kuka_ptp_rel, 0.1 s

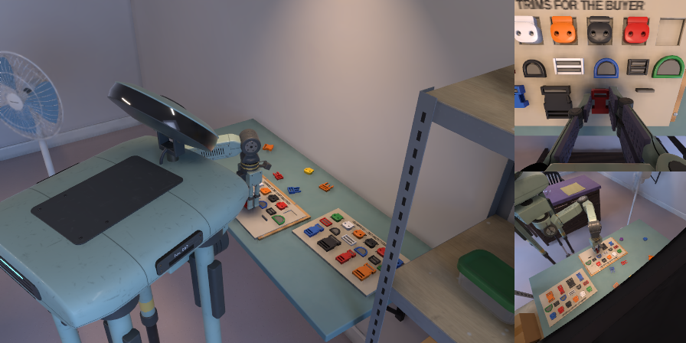R joints -81 97 78 122 78 96 -23, 602 131 45, 0 0 -100, -34 -94 0, 27. Torso joints 557. Base. Camera -419 -686 1042, 66 51 -55, 61 -79 0

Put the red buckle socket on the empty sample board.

PTP_REL {A1 -0.02, A2 -0.13, A3 0.23, A4 0.11, A5 0.23, A6 -0.15, A7 -0.03}
GRIP(0.4)
